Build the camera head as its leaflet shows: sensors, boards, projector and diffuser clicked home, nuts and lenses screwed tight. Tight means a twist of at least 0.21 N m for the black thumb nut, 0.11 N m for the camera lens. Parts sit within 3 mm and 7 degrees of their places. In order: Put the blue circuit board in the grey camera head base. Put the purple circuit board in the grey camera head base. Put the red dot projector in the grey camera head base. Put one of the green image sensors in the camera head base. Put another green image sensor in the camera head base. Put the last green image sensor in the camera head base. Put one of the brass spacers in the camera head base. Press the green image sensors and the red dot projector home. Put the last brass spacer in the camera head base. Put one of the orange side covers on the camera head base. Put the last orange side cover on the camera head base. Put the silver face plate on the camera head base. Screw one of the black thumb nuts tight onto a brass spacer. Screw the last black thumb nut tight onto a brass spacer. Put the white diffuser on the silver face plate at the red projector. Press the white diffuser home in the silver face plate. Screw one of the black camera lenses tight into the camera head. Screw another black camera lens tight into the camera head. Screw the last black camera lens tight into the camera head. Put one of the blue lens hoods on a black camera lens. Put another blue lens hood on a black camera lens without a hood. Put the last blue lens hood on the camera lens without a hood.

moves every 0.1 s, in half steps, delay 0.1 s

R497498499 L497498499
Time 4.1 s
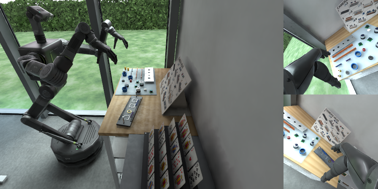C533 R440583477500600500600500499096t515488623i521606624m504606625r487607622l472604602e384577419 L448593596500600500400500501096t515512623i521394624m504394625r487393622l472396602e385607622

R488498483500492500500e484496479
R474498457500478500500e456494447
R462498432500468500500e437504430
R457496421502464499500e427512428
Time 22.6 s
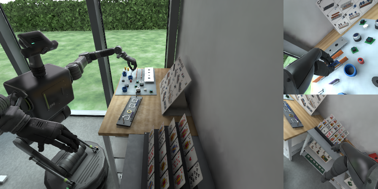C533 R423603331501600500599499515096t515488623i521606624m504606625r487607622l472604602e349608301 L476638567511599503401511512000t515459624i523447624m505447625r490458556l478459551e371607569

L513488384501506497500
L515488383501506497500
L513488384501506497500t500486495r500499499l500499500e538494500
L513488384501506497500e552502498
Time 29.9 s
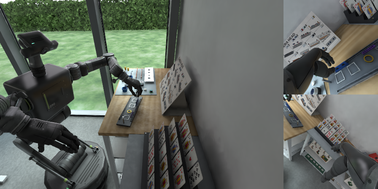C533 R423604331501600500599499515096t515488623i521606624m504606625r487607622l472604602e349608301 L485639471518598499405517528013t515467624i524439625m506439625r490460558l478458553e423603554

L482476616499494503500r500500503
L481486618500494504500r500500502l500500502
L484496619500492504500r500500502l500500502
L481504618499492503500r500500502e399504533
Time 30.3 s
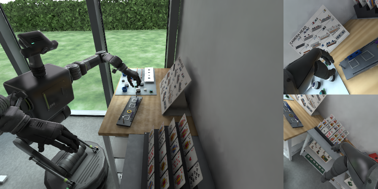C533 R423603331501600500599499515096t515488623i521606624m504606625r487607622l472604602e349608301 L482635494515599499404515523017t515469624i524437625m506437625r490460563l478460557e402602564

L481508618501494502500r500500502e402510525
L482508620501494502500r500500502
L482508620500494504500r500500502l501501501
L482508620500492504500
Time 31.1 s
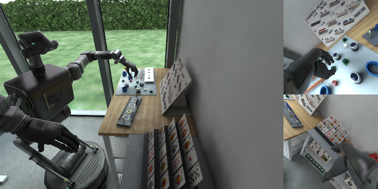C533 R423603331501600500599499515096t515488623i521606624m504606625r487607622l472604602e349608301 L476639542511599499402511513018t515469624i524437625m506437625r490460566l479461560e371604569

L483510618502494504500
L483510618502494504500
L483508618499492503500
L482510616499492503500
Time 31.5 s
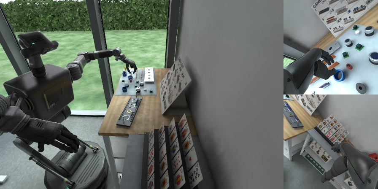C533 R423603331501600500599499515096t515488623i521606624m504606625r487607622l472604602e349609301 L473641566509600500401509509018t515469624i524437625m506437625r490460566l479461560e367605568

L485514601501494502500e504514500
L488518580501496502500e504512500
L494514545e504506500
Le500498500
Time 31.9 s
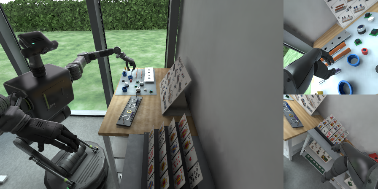C533 R423603331501600500599499515096t515488623i521606624m504606625r487607622l472604602e349608301 L470644585508600499400508505018t515469624i524437625m506437625r490460566l479461560e368607569

hold
hold
hold
hold
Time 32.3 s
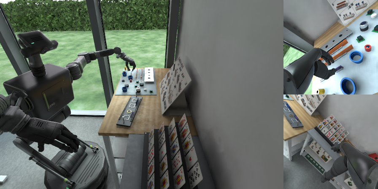C533 R423603331501600500599499515096t515488623i521606624m504606625r487607622l472604602e349608301 L470645586508600499400508505018t515469624i524437625m506437625r490460566l479461560e368607569

hold
L501496497
hold
L500498496
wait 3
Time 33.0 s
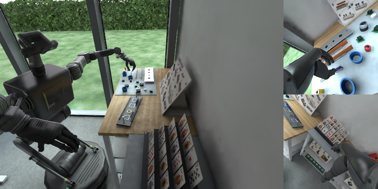C533 R423603331501600500599499515096t515488623i521606624m504606625r487607622l472604602e349608301 L470645585508600499400508505018t515469624i524437625m506437625r490460566l479461560e368607569

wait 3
L502516499
L502534499
L500538500
L499532498
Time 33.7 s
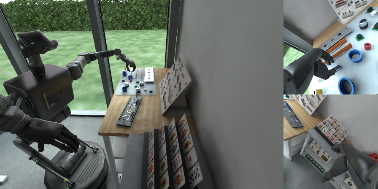C533 R423603331501600500599499515096t515488623i521606624m504606625r487607622l472604602e349608301 L470650585508600499400508505018t515469624i524437625m506437625r490460566l479461560e368607569

L499526498
L499520498
L499510498
hold
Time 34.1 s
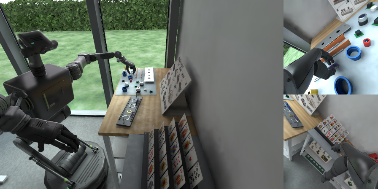C533 R423603331501600500599499515096t515488623i521606624m504606625r487607622l472604602e349608301 L470655585508600499400508505018t515469624i524437625m506437625r490460566l479461560e368608568

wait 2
Lt500496500i500504500m500505500
hold
Lt500496500i500504500m500506499
Lt500496500i500504500m500506499
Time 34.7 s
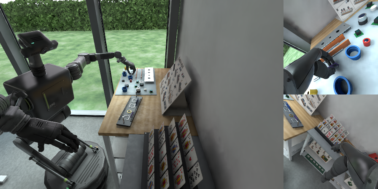C533 R423603331501600500599499515096t515488623i521606624m504606625r487607622l472604602e349608301 L470655585508600499400508505010t515466624i524441625m506441626r490460566l479461560e368608568

Lt500496500i500504500m500505500
Lt500496500i500504500m500504500
Lt500496500i500504500m500504500
Lt500501500i500504500m501500500
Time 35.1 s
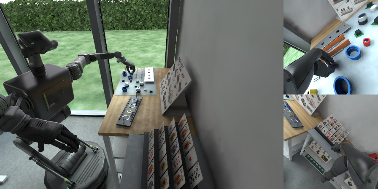C533 R423603331501600500599499515096t515488623i521606624m504606625r487607622l472604602e349608301 L470655585508600499400508505002t515462624i524445625m506447625r490460566l479461560e368608568

Lt500497499i500501500m500501499
L502496499t501490497i499502499m499504498r500499498l500500498
L502484499t501483494i498504497m499507496r500500497
L499464498t501483494i498506497m499508496r500500497l501500497
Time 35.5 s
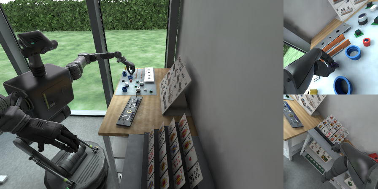C533 R423603331501600500599499515096t515488623i521606624m504606625r487607622l472604602e349608301 L470654585508600499400508505000t515461624i524447625m506447625r490460565l479461558e368608569

L499446498i499507497r500500497
L499436498m500508496r500500497l501499497e504496500
L501446497r500500497e504500500
Lr500500497l500500498
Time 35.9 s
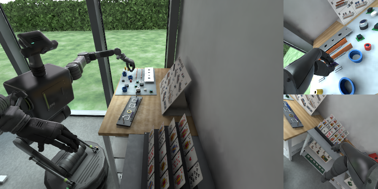C533 R423603331501600500599499515096t515488623i521606624m504606625r487607622l472604602e349609301 L470644585508600500400508505000t515460624i524447625m506447625r490460561l479460555e368607569

Lr500499497l500500498
hold
hold
L503492463r500499498l500499499
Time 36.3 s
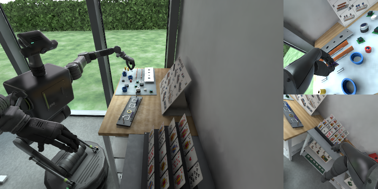C533 R423603331501600500599499515096t515488623i521606624m504606625r487607622l472604602e348608301 L470642585508600499400508505000t516460624i524447625m507447625r490459558l479460553e369607569

L504488426502504499500
L506484396504506498500
L505484386504506498500r499499499l500499499
L508484382502506499500e504494500
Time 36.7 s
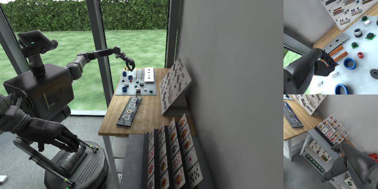C533 R423603331501600500599499515096t515488623i521606624m504606625r487607622l472604602e348608301 L471640571509600501401509508000t516460624i524447625m507447625r490458557l478459552e366605568

L508486382501508502500e512496501
L510486381502508499500e525496502
L509486379502506499500e528492503
L508484382502506499500e537492503
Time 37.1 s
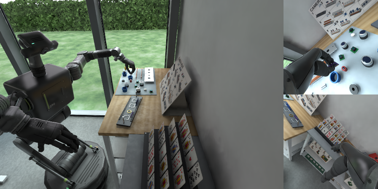C533 R423603331501600500599499515096t515488623i521606624m504606625r487607622l472604602e349608301 L472638547509600502401509512000t516460624i524447625m507447625r490458556l478458551e370603569

L506488383502506499500e551496501
L508486382502508499500e560500501
L508488382502508499500
L506488383502506499500
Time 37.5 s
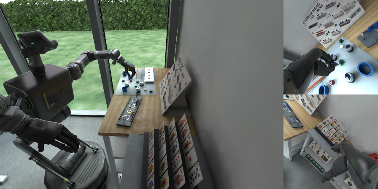C533 R423603331501600500599499515096t515488623i521606624m504606625r487607622l472604602e348608301 L474635524510599503402509517000t516460624i524447625m507447625r490458556l478458551e382603569

L506488383502506499500
L508486382502506499500
L509486384502508499500
L506488383502508499500
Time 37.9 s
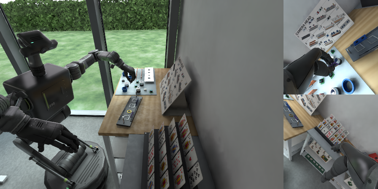C533 R423603331501600500599499515096t515488623i521606624m504606625r487607622l472604602e348608301 L475633500511599504403509521000t516460624i524447625m507447625r490458556l478458551e401601565

L506490383502506499500
L506496383502506499500
L506502383502506499500
L506512383502506499500
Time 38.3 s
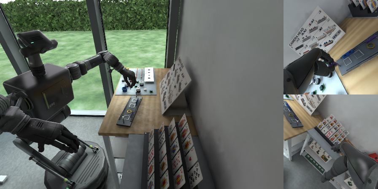C533 R423603331501600500599499515096t515488623i521606624m504606625r487607622l472604602e348608301 L476632477511599505404510526000t516460624i524447625m507447625r490458556l478458551e424601552

L506522387501506497500
L506528387501508497500e585504411
L504530388501508497500
L504530388501506497500
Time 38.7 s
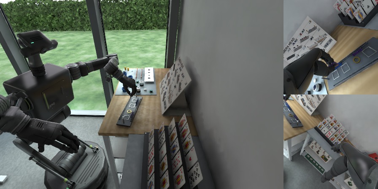C533 R423604331501600500599499515096t515488623i521606624m504606625r487607622l472604602e349609301 L478637454512599506405510530000t516460624i524447625m507447625r490458556l478458551e442603534

L505534395502506499500
L503542415
L501548440501504497500
L500534471
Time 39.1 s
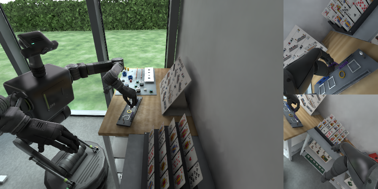C533 R423604330501600500599499515096t515488623i521606624m504606625r487607622l472604602e349608301 L479645434513599507406510534000t516460624i524447625m507447625r490458556l478458551e451607517

hold
hold
L497498503
hold
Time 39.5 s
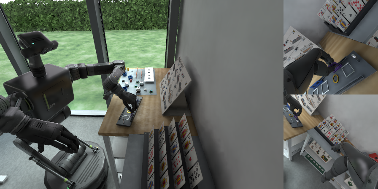C533 R423603331501600500599499515096t515488623i521606624m504606625r487607622l472604602e349608301 L479648432514599507407511534000t516460624i524447625m507447625r490458556l478458551e451608516

hold
hold
L498498505
Le499492503
hold
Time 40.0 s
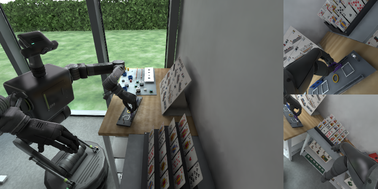C533 R423604331501600500599499515096t515488623i521606624m504606625r487607622l472604602e349608301 L478648432514599507407511535000t516460624i524447625m507447625r490458556l478458551e451608517

hold
hold
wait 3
L499504503499500503500
L499510503
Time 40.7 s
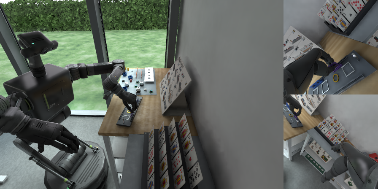C533 R423604331501600500599499515096t515488623i521606624m504606625r487607622l472604602e349608301 L478648432514599507407511535000t516460624i524447625m507447625r490458556l478458551e451607517

L499512503
L499510503
L498510501
L498508501
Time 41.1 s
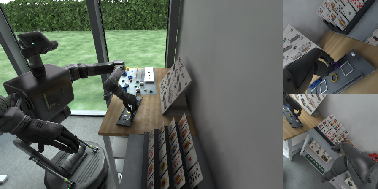C533 R423604331501600500599499515096t515488623i521606624m504606625r487607622l472604602e349608301 L479651432513599507407510534000t516460624i524447625m507447625r490458556l478458551e451609517

L497506499496500502500
L497502499495500502500
L498500501492500501500
L499500503492500501500
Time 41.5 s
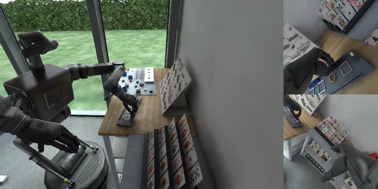C533 R423604331501600500599499515096t515488623i521606624m504606625r487607622l472604602e349608301 L478652431512599504406510534000t516460624i524447625m507448625r490458556l478458551e451610518

L499500503492500501500
L499502503492500501500
L499502503494500501500
L500502504494500501500
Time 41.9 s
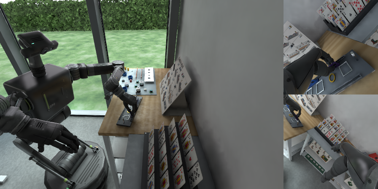C533 R423603331501600500599499515096t515488623i521606624m504606625r487607622l472604602e349608301 L478653432511599499406511533000t516460624i524447625m507448625r490458556l478458551e449611521

L499502503
L499504503
L499506503
L499508503
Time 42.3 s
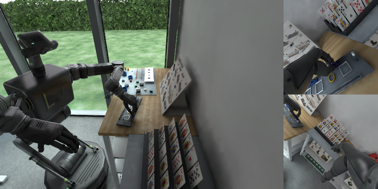C533 R423603331501600500599499515096t515488623i521606624m504606625r487607622l472604602e349608301 L478653432511599497406511533000t516460624i524447625m507448625r490458556l478458551e449611522

hold
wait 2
L499502503
L499498503
L498496501
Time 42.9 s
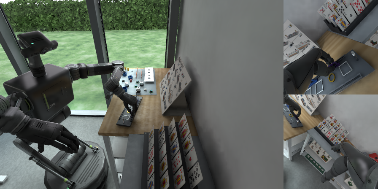C533 R423604331501600500599499515096t515488623i521606624m504606625r487607622l472604602e349608301 L478653432511599497406511533000t516460624i524447625m507448625r490458556l478458551e449611522

L498494501
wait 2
L498496501t500492497i499503499m499504498
L498498501t500499500i500501500m500501500
Lt500501500i500499500m500499500
L499494503t500501500i500498500m500498500
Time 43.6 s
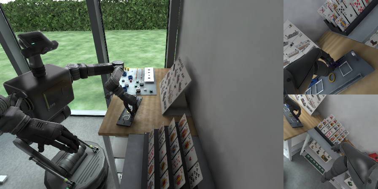C533 R423603331501600500599499515096t515488623i521606624m504606625r487607622l472604602e349608301 L478653432511599497406511533000t516462625i524446625m507447625r490458556l478458551e449611522

L498474505t500502499i500498499m500498499
L498450514498502501500t500502500i500497500m500497500
L496440535t500508500i500492500m500491500r500500503l501502502
L494446560501504502500t500513500i500486500m500486500r500501504l501503503e471468553
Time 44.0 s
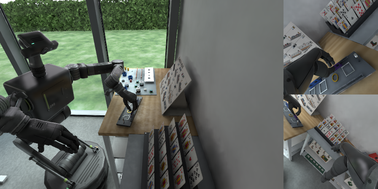C533 R423604330501600500599499515096t515488623i521606624m504606625r487607622l472604602e349608301 L478645435510599496407511534008t516465624i524441625m507442625r490458557l478459552e448608525

L493458587502506504500t499513500i500488500m500487500r501503504l500502505
L493468604502506504500r500501505
L492476613502506504500r500500504l501500502
L491476614502508504500t500501500m499499500r500499503l501500502
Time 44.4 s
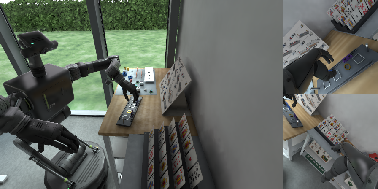C533 R423603331501600500599499515096t515488623i521606624m504606625r487607622l472604602e349608301 L477638454508600497408509538033t515477624i524430625m507429625r490460563l478461556e436604542

L490476612502508504500r500500502
L491476614501508502500r500500502l500500502
L491482614501506502500
L491488614502506504500r500500501l500500502
